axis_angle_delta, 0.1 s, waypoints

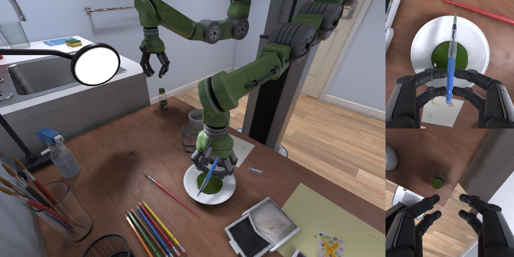R 546 -279 155, 1 0 -100, 52 -86 1, 37, tips 19 -26 146, 18 26 146, -18 26 147, -18 -26 146. L 691 198 30, -3 0 -100, 36 -93 -1, 9, tips 18 14 130, 18 -11 130, -18 -12 130, -18 12 131. Camera 971 411 459, -54 -58 -62, -73 69 -1

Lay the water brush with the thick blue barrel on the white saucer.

right position: -0.1 0.0 0.0; rotation: -0.18 0.30 0.94 0.3; gripper: 3.6; thumb: 0.0 0.0 0.0; index: 0.0 0.0 0.0; middle: 0.0 0.0 0.0; ring: 0.0 0.0 0.0
left position: 0.0 0.0 0.0; rotation: -0.30 -0.95 -0.07 0.3; gripper: 0.0; thumb: 0.0 -0.3 -0.1; index: 0.0 0.5 -0.2; middle: 0.0 0.4 -0.2; ring: 0.0 -0.6 -0.3
